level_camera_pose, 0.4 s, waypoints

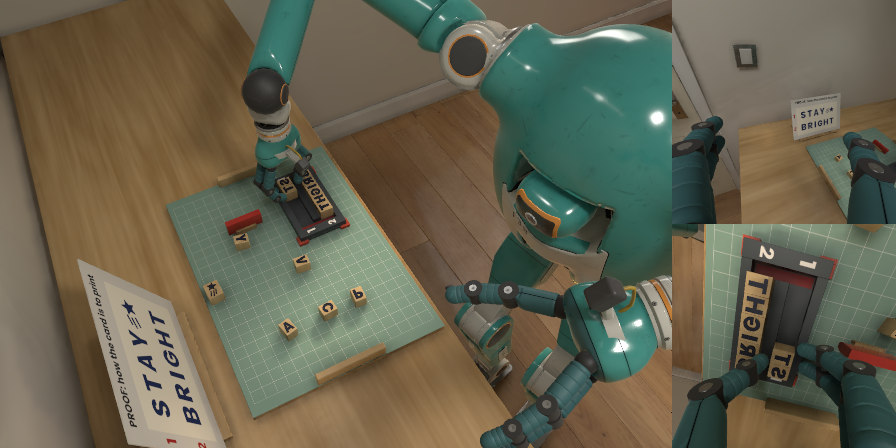R -135 850 769, 4 100 5, -73 6 -68, 32, tips 0 -26 146, 12 22 146, -12 24 147. L 105 522 245, -93 35 -10, -10 0 99, 126, tips 0 75 145, 12 -74 147, -12 -74 147. Base. Camera 904, -4 78 62, 100 5 0
R466713442504600505427506432032t500500500i500500500m500500500 L526631311407535490490500599126t500500500i500500500m500500500 B500500500

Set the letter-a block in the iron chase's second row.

R467708438504600505421506438039t500496500i500504500m500503500 L526630311407535490490500599126
